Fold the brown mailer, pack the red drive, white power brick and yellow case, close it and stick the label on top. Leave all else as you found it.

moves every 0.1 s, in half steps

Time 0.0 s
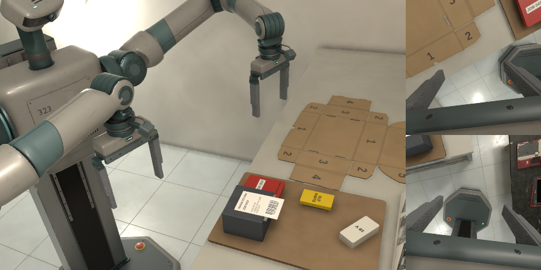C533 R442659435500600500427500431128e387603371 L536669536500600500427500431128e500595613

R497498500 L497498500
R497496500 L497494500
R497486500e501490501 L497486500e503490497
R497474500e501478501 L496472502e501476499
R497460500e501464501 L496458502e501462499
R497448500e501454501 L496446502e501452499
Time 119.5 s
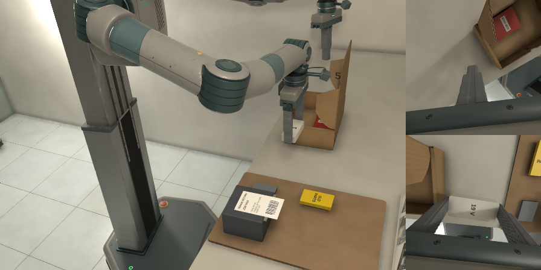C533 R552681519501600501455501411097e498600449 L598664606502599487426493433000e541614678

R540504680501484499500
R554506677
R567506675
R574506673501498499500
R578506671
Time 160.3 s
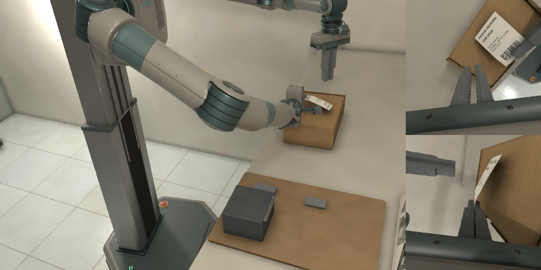C533 R570681568539528588489596474000e497616454 L593672577498600496406497465011e550612656

R496548499e508520524 L490538400507500495500
R497530500e507512517 L492542415
L493550432503500497500
L495560458
L496564478501500499500
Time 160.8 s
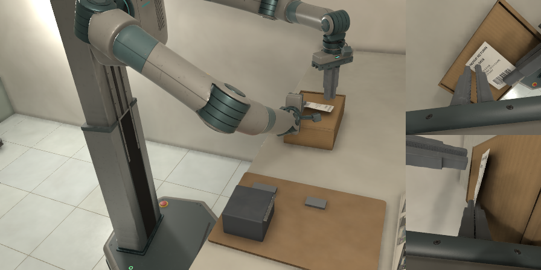C533 R570687568539528587489596474000e497618456 L591682563500600499406500465011e551617639

L497562492
L497554497
R497498500 L497536500
hold
hold
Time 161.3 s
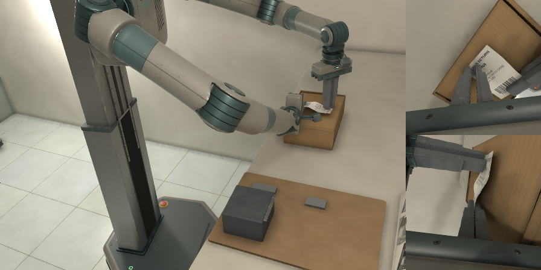C533 R570687568539529587489596474000e497618457 L591690562500600499406500465011e550621637

hold
R497494500500500500510
R496490499500500500516
R495486490
R490488481
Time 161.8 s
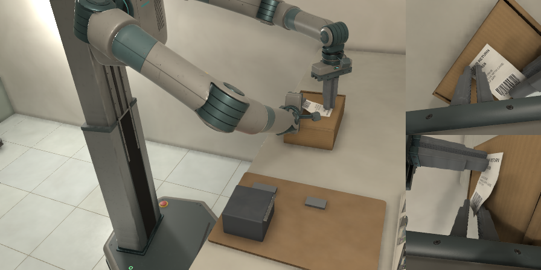C533 R569685567539529587489596474016e497618456 L591690562501600499406500465010e550621637

R482490457
R471494434
R463498416
R461502412 L496506502
R471514437 L495498503
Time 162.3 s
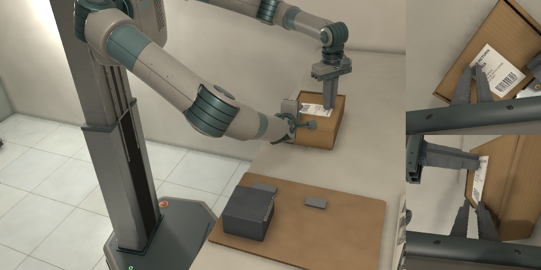C533 R563685553540529587489596474016e491614446 L591690562501600499406500465011e550621637

R482524466 L486490506
R492522491 L464488516
L445492526
R496512499 L446502524
L461510516
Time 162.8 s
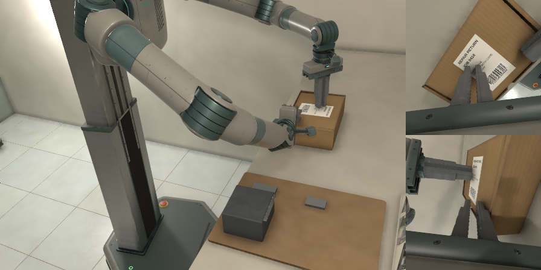C533 R562687551540527588490596475013e489615445 L584689565501600499407501464011e548623643

L475508510
L476502508
L458498517
L440498525
L440500519
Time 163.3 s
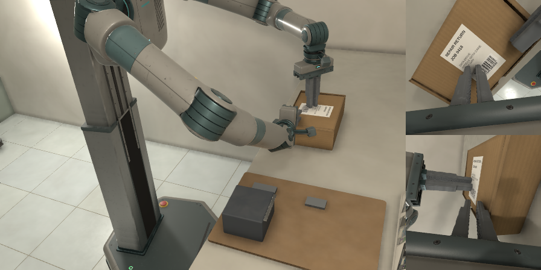C533 R562687551540527588490596475013e489615445 L576690568501600499407501464011e547625648

L451500504
L463500475e502504483
L474498448
L505496440
L539496447
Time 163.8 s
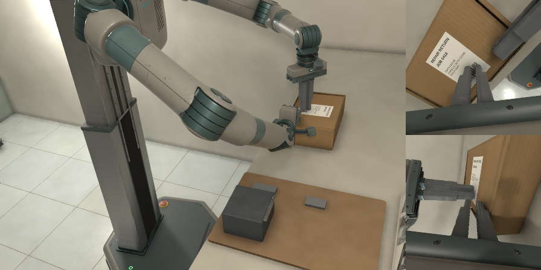C533 R562687551540527588490596475013e489615445 L572690562500600499407500464011e547626645

L566496457
L577498462
L577498467
L569498471
L550500480
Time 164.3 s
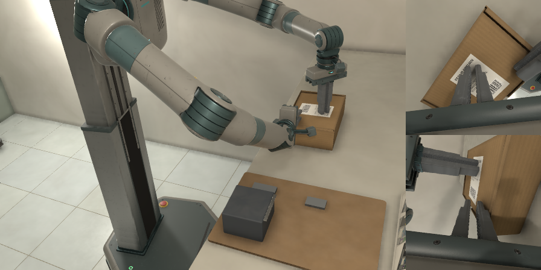C533 R562687551540527588490596475013e489615445 L586690554500600499407499464010e549622633

hold
hold
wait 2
L500500500
L495502509
L487504523
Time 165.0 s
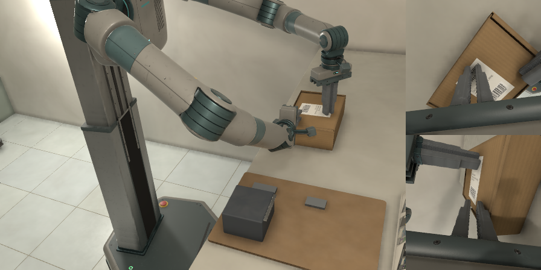C533 R563687551540527588490596475013e489615445 L588690553500600499406500465010e550622630

L473506540
L456510549
L450512547
L454512537
L456512528
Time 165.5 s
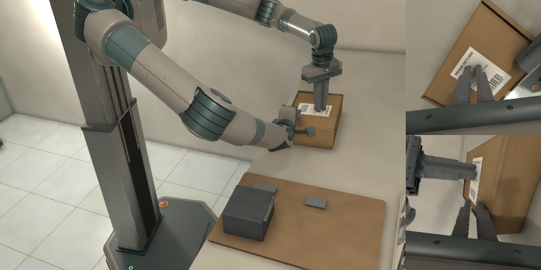C533 R562687551539527588490596475013e489615445 L582690560502600498406501465012e548624640

L450512525
L442512526e489510533
L438514528
R505512497496504502500 L446514524
L461512519
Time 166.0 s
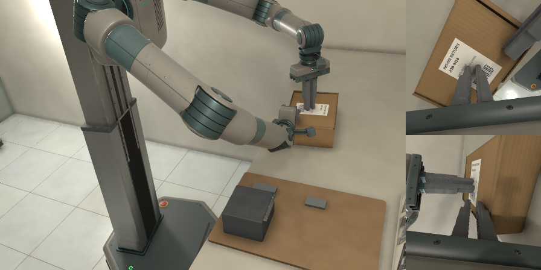C533 R561687551538527588489596476013e489614445 L574690564503600498406502465010e546625647

hold
hold
hold
L489512506
R505506497 L491506508
R504486496 L495472520502494504500
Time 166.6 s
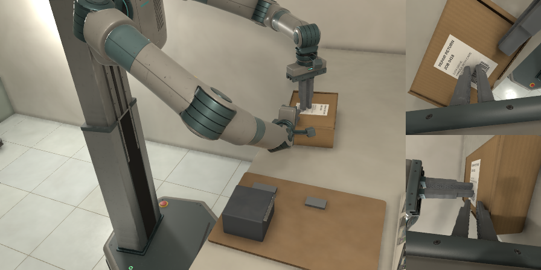C533 R561687551539527588489596476013e489614445 L572690565502600499406502465012e546626648

R502462491494502500500 L499432540502488504518
R497442489497500500500 L513406570499478501500
R491432486497496500509 L518404597499468501537
R486434482500494500500 L523418622499462501500
R486440477500492500527 L528426634500458500528
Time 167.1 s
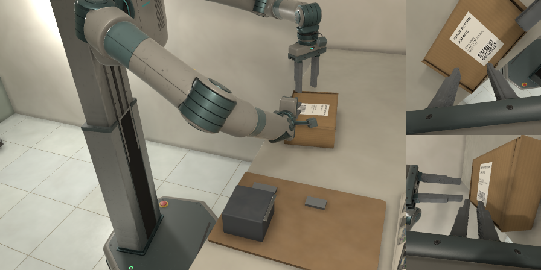C533 R561677548538529588489596474016e489605440 L574676580501600499413500450057e546619661

R486448471500490500500 L531430640501456501500
R484452467500490500540 L532432641501454501540
R482452466500488500540 L532432641501454501540
R481456467500490500540 L528434634500456500514e468452590
R486468477500492500526 L518452597500468500500
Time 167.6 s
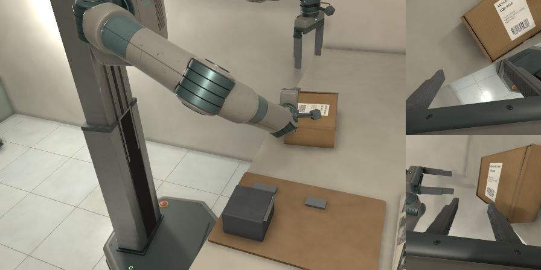C533 R558668543532529590490596473063e488593437 L581663605501600499431500428128e540610682

R489482488 L509472553
hold
hold
hold
L497498500
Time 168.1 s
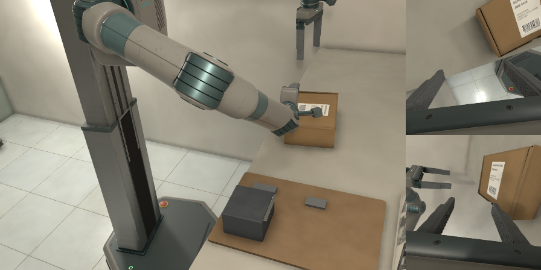C533 R557665540530529591491596473080e488590436 L583659615501600499439500421128e539608687

R497498500
hold
hold
hold
hold
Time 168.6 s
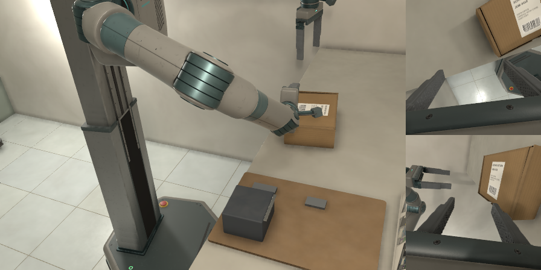C533 R557665540530529591491596473080e488590436 L583659615501600499439500421128e539608687

hold
hold
hold
hold
hold
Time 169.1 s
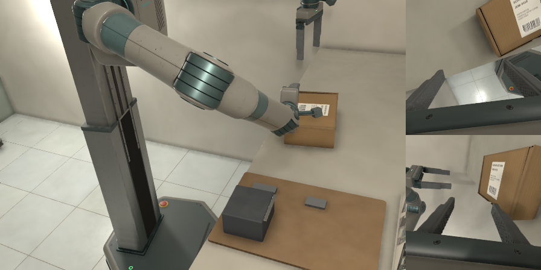C533 R557665540530529591491596473080e488590436 L583659615501600499439500421128e539608687

done
